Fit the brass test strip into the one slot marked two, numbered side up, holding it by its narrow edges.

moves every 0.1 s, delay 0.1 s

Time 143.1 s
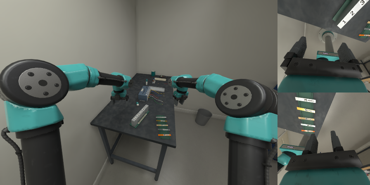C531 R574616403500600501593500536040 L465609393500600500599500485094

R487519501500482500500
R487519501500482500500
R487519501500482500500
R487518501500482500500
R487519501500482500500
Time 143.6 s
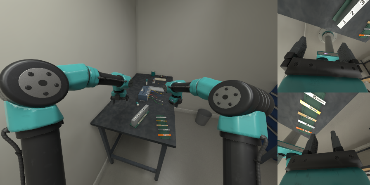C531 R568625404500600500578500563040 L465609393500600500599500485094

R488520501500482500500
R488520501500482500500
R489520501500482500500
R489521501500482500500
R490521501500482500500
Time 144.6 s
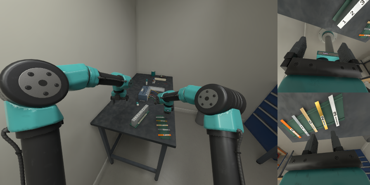C531 R556648405500600500519500598040 L465609393500600500599500485094

R496512501500490500500
R498507500500494500500
R499503500
hold
hold
R499502500500500500488
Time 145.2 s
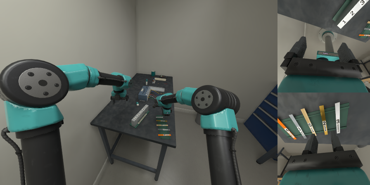C531 R555653405500600500506500600040 L465609393500600500599500485094

R494511502
R488521504500501499500
R487525504
R491524503
R495519501
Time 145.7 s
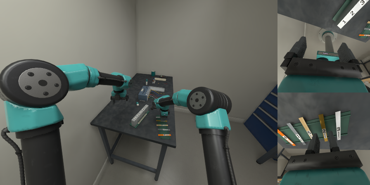C531 R550662406501600500507500600028 L465609393500600500599500485094

R498513500
R500506500
R500502500
hold
R500501500500500500472
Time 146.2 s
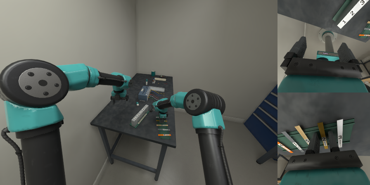C531 R549667407501600500507500600028 L465609393500600500599500485094

hold
R500500500
hold
hold
hold
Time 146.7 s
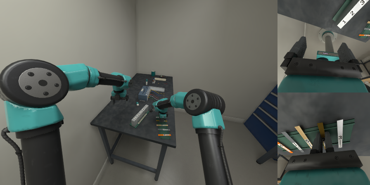C531 R549667407501600500507500600011 L465609393500600500599500485094

R500496500
R500490500
R500483500
R500478500
R500480500
hold
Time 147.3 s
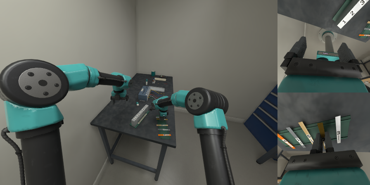C531 R549660406501600500507500600011 L465609393500600500599500485094

hold
hold
R491499496500504500500
R479498492500508500500
R467497488500513499500
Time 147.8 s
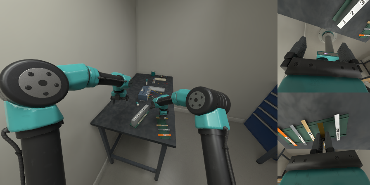C531 R548658406501600500509500600011 L465609393500600500599500485094

R459497486500516499500
R454496485500518500500
R454496486500518500500
R453497489500518500500
R455498493500517500500
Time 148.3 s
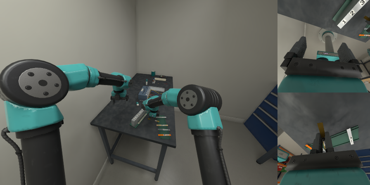C531 R526656398502600500538499593011 L465609393500600500599500485094

R466498498500512500500
R481499502500507500500
R491499502
hold
hold
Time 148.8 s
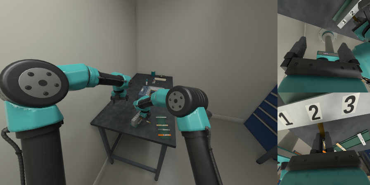C531 R511655397502600500555499583011 L465609393500600500599500485094

hold
R497501503500500501500
R494502506
R495501504
R498500501
hold
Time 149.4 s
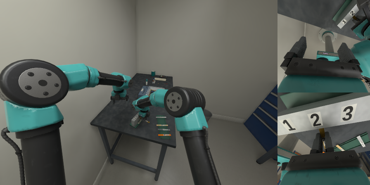C531 R509655399501600500555500584011 L465609393500600500599500485094

hold
hold
R500500499500500501500
hold
R500500500
hold
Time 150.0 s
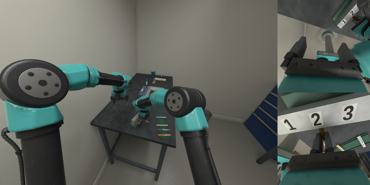C531 R509655398500600500555500584011 L465609393500600500599500485094

hold
R499500501
R498500502
R499500502
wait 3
R499500501
R497500502
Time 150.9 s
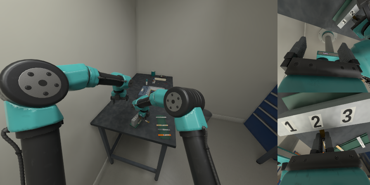C531 R508655399500600500555500584011 L465609393500600500599500485094

R495500503
R495500503501500500500
R495501503
R495501503
R495500503
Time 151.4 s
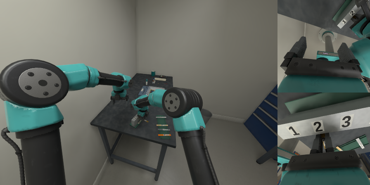C531 R506655400500600500555500584011 L465609393500600500599500485094

R501500499
hold
R502500499
hold
hold
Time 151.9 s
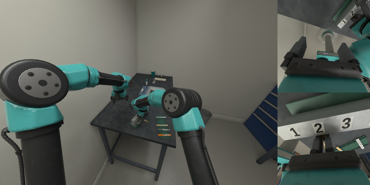C531 R506655401500600500555500584011 L465609393500600500599500485094

hold
R498500502
R496501503
R495501503499500500500
R496501502
hold
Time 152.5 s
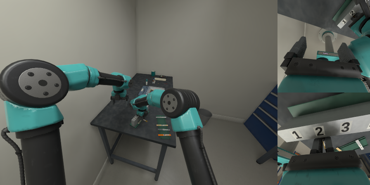C531 R504655402500600499555500584011 L465609393500600500599500485094

R499501501
hold
L500500500
R500500500
hold
hold
hold
L500500500
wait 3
R500500500500500500519
hold
hold
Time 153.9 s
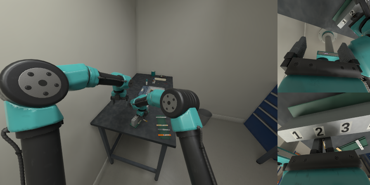C531 R505655402500600499555501584019 L465609393500600500599500485094

hold
R500500500500500500511
R501495499
R503488498
R507477496
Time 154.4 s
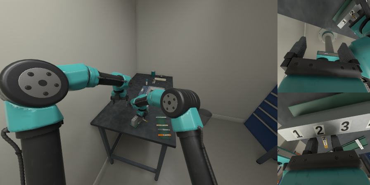C531 R505653401500600500555500584039 L465609393500600500599500485094

R511467493
R515460490
R517458489
R515464491
R511473493
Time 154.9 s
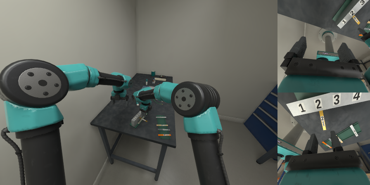C531 R512634397500600500555500584039 L465609393500600500599500485094

R506485496
hold
hold
R500500500
hold
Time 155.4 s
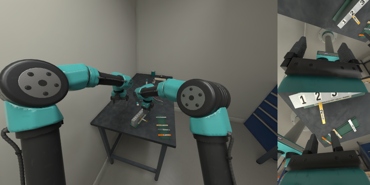C531 R514629395500600499555501584039 L465609393500600500599500485094

hold
hold
hold
hold
hold
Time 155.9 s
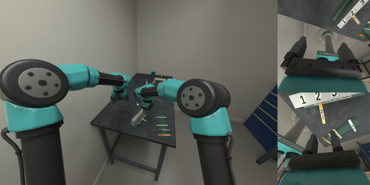C531 R514629395500600499555501584039 L465609393500600500599500485094

done
